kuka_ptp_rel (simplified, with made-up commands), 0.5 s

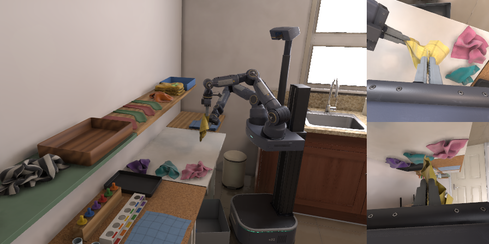R joints 58 64 53 121 15 -6 -110, 485 -103 939, 53 69 -49, -80 59 -3, 3. L joints -67 70 -76 74 47 81 -9, 497 -31 1080, 0 0 -100, 14 99 0, 3. Torso joints 592. Base. Camera 809 1821 1670, -7 -94 -33, -100 7 1

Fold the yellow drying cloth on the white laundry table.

R: PTP_REL {A1 -21.53, A2 -17.63, A3 -21.64, A4 -6.90, A5 3.43, A6 15.28, A7 6.00}
R: GRIP(4.9)
L: PTP_REL {A1 2.38, A2 0.30, A3 5.06, A4 1.42, A5 -1.41, A6 -5.68, A7 -20.17}
L: GRIP(5.4)
